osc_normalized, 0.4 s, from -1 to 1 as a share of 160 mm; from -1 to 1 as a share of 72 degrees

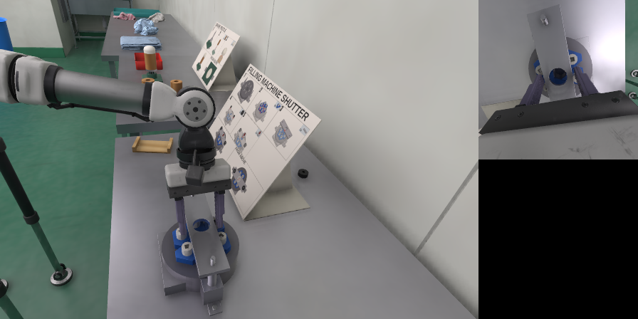R 746 -453 100, 2 -28 -96, -100 -8 0, 60. Base. Camera 696 -819 503, 25 79 -56, 97 -24 8

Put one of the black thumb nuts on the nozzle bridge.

[-0.002, 0.019, 0.057, 0.000, 0.000, 0.000, -0.20, 0.000, 0.000, 0.000]
